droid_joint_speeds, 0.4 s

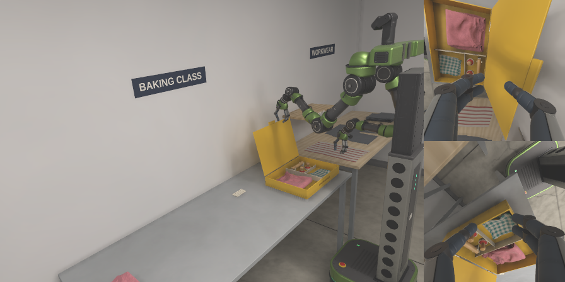R joints 8 -27 120 -1 -52 -155, 374 -229 173, 10 23 -97, -89 45 1, 59, tips 0 -39 146, 12 38 147, -12 38 147. L joints -18 37 92 -15 -85 -162, 693 53 447, 10 0 -100, 99 7 10, 34, tips 0 26 145, 12 -25 147, -12 -25 146. Torso joints 819. Base. Camera -526 1801 1040, 72 -61 -32, -67 -73 -10

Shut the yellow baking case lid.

[0.25, 0.01, -0.01, 0.08, -0.05, -0.10, 0.53, 0.000, 0.000, 0.000, 0.000, 0.000, 0.000, 0.000, 0.000, 0.000, 0.06, 0.25, -0.41, 0.03, 0.17, -0.02, 0.73, 0.000, 0.000, 0.000, 0.000, 0.000, 0.000, 0.000, 0.000, 0.000, 0.000, 0.000, 0.000, 0.000]
